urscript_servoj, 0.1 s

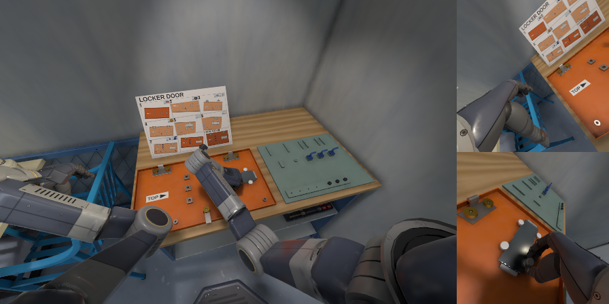R joints -34 37 9 62 -42 -110 103, 505 -102 29, 0 0 -100, 7 -100 0, 13, tips 15 32 125, 24 60 125, 6 60 125, -10 43 56, -22 42 51. L joints -12 50 55 113 -17 -114 -53, 449 351 222, 0 0 -100, -100 0 0, 96, tips 15 12 123, 21 -106 124, 4 -106 125, -13 -107 122, -28 -104 102. Torso joints 606. Base. Camera 112 -14 667, 67 -13 -73, -19 -98 0
servoj([-0.5886, 0.6443, 0.1569, 1.0781, -0.7286, -1.9149, 1.7955]) # right
rq_move(220) # right
set_thumb([0.015, 0.032, 0.125]) # right
set_index([0.024, 0.060, 0.125]) # right
set_middle([0.006, 0.060, 0.125]) # right
set_ring([-0.010, 0.043, 0.056]) # right
set_little([-0.022, 0.042, 0.051]) # right
servoj([-0.2015, 0.8748, 0.9590, 1.9778, -0.2916, -1.9974, -0.9319]) # left
rq_move(0) # left
set_thumb([0.015, 0.012, 0.123]) # left
set_index([0.021, -0.106, 0.124]) # left
set_middle([0.004, -0.106, 0.125]) # left
set_ring([-0.013, -0.107, 0.122]) # left
set_little([-0.028, -0.104, 0.102]) # left
set_torso([0.606])
set_base([0.000, 0.000, 0.0000])

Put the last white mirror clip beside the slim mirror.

servoj([-0.5893, 0.6505, 0.1541, 1.0941, -0.7324, -1.9331, 1.7829]) # right
rq_move(204) # right
set_thumb([0.015, 0.029, 0.125]) # right
set_index([0.024, 0.064, 0.125]) # right
set_middle([0.006, 0.064, 0.125]) # right
set_ring([-0.011, 0.042, 0.056]) # right
set_base([0.000, 0.000, 0.0002])
